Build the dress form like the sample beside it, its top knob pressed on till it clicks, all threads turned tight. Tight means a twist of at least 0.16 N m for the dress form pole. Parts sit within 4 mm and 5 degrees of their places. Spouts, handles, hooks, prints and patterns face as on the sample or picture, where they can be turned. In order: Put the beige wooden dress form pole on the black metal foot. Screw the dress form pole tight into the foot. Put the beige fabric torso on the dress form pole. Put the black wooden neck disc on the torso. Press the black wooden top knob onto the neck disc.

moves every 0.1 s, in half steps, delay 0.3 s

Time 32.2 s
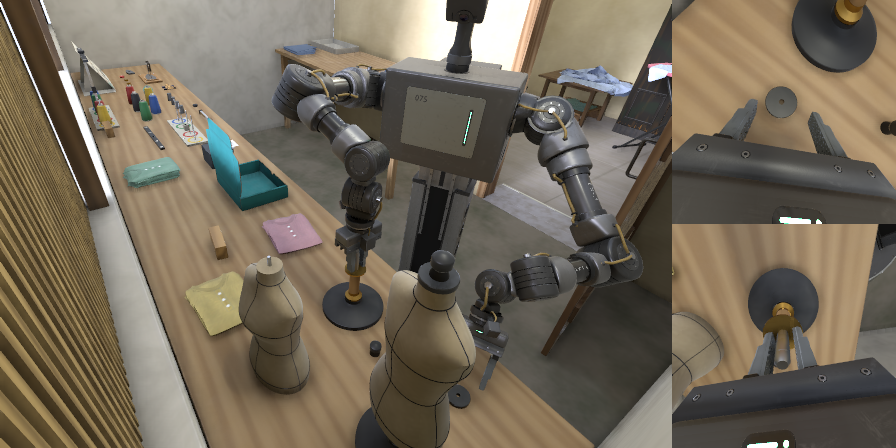C536 R517665432499600501566500575025e481566472 L575691371470582451415500552072e659641413

R502500501500378500500
R500500500500380500500e520468500
R500502500500380500500
R500502500501380498500e506488501
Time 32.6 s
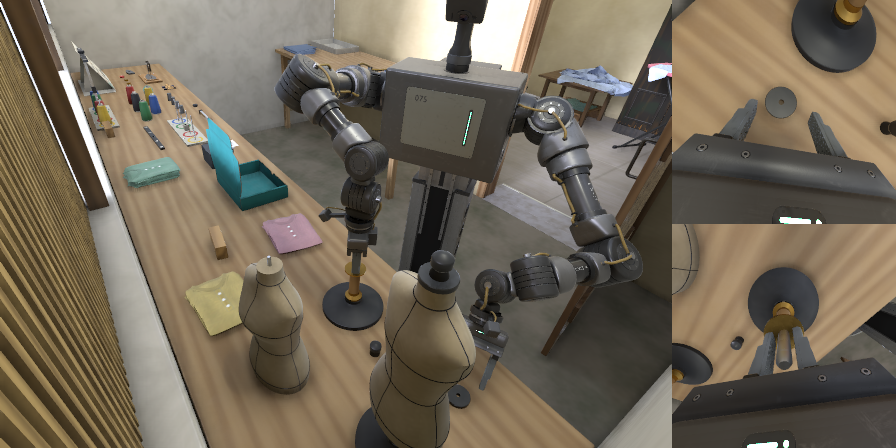C536 R517665432500600501490499599025e484561472 L575691371470582451415500552072e659641413

R500502500501378498500e497498503
R498502499499378497500e495500502
R497502501498378499500e499496502
R499502502500380500500e499496502
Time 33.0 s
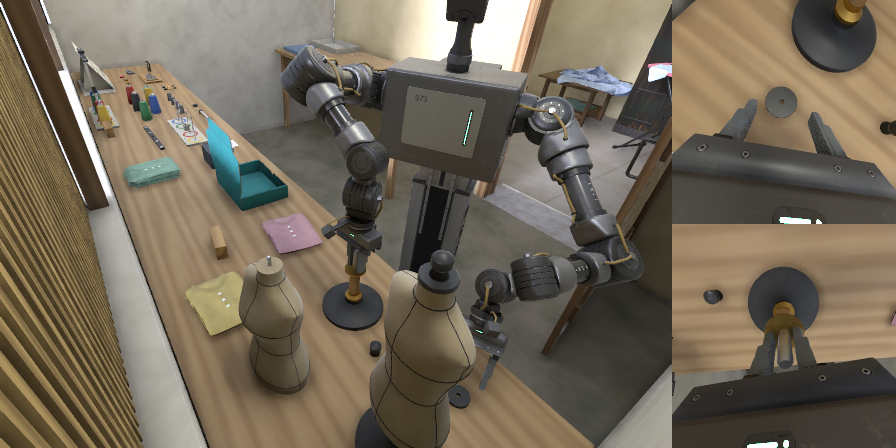C536 R517664432500600501420499561025e486559471 L575691371470582451415500552072e659641413

R502502501500380500500e497502501
R502502501501380498500
R500502500501378498500e497500501
R500502500500378500500
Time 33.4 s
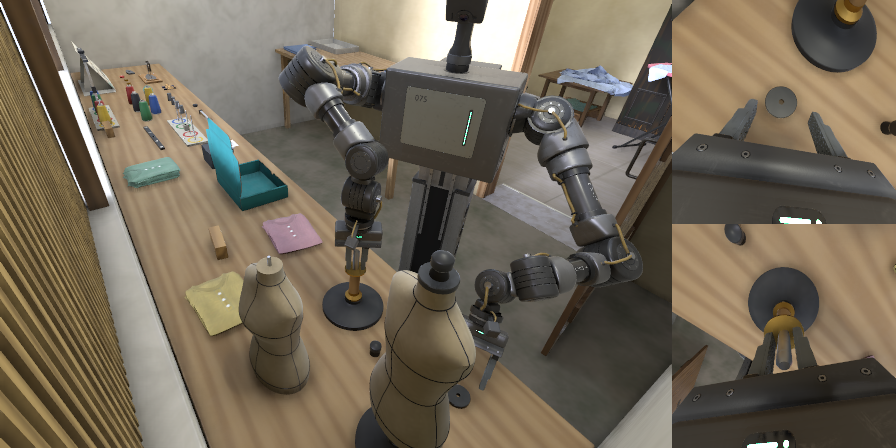C536 R517664432500600501402500483025e486559471 L575691371470582451415500552072e659641413

R500502500500380500500e495502502
R500502500500378500500
R500502500501378498500e495502502
R500502500501378498500
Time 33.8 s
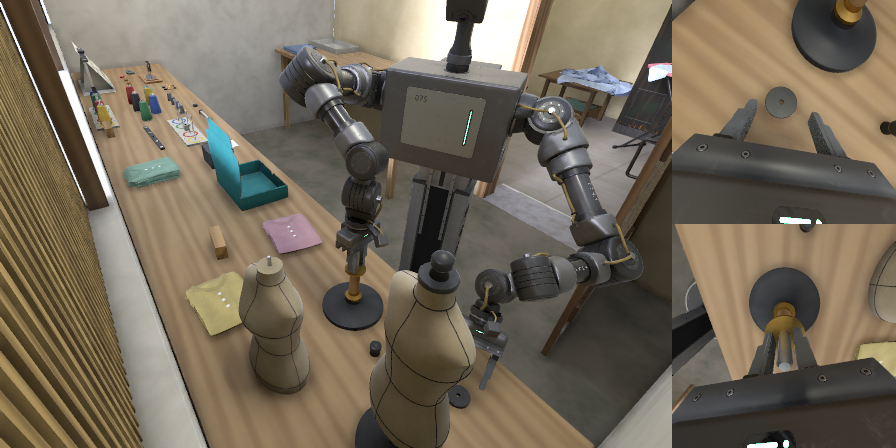C536 R517664432499600500446500416025e486558471 L575691371470582451415500552072e659641413

R499502502501380498500
R499502502500404500500
R500500500500446500500
hold
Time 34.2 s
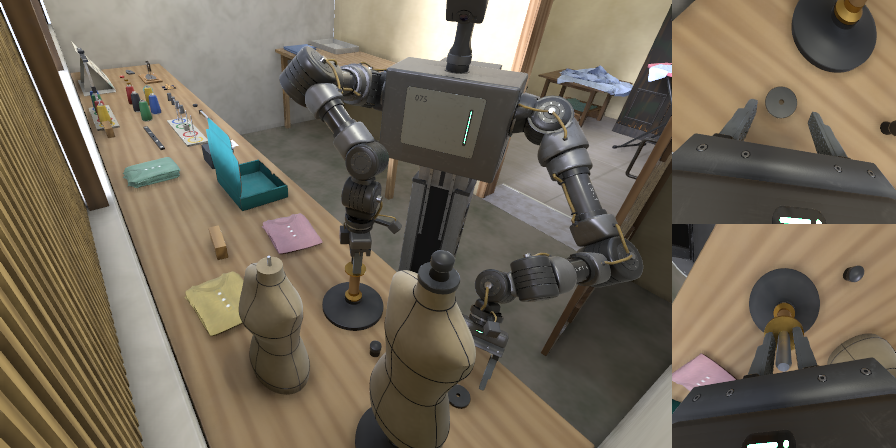C536 R517665432500600501525501403025e487558471 L575691371470582451415500552072e659641413

hold
hold
R500502500500516500474
R500502500500536500500
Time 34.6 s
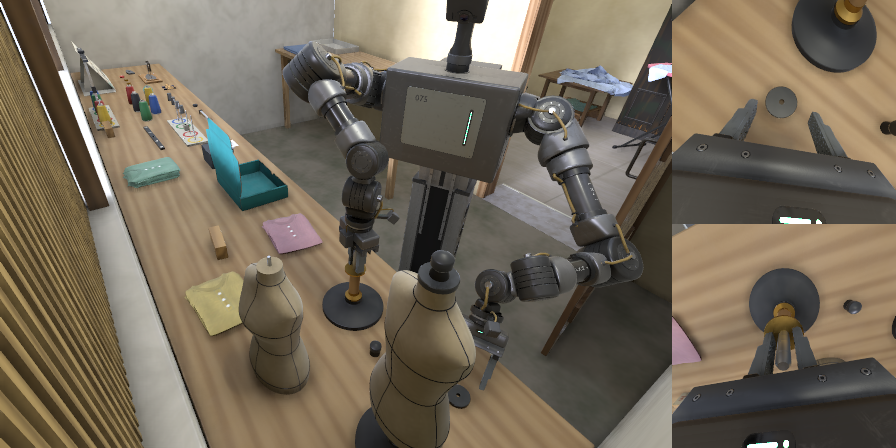C536 R517664432500600501547501412025e488556471 L575691371470582451415500552072e659641413

R500502500500570500500
R500502500500600500500
R500504500502616501500
R500504500502620501500
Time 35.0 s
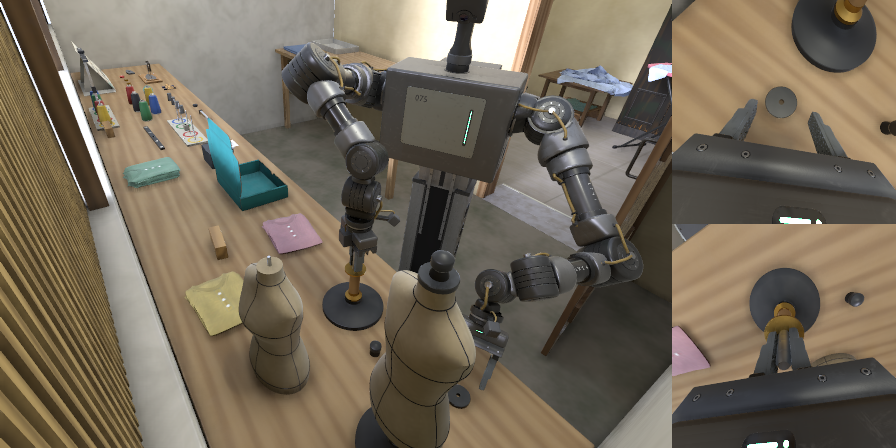C536 R517664432500600500525500403016e486558472 L575691371470582450415500552072e659641413

R500504500502620501500
R500504500502620501500
R500504500502620501500
R502504501502622501500
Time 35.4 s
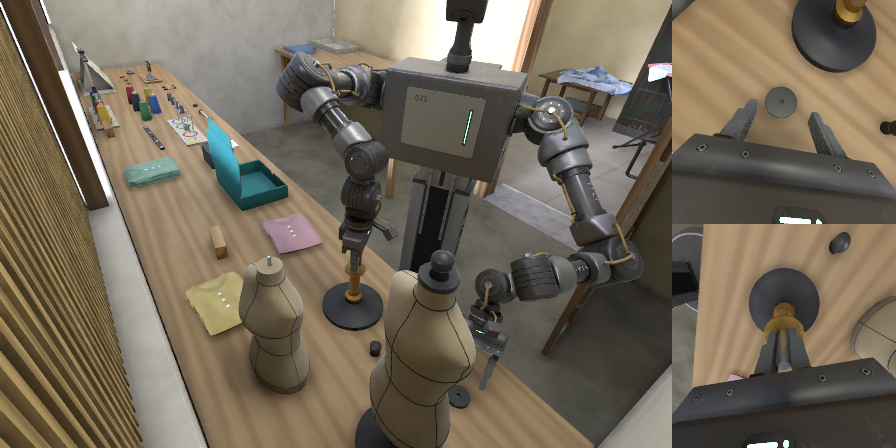C536 R517664432500600500448500415015e482563472 L575691371470582451415500552072e659641413

R502504501502622501500e491520500
R502504501502622501500
R502504501502618501500
R502504501502620501500e493514501
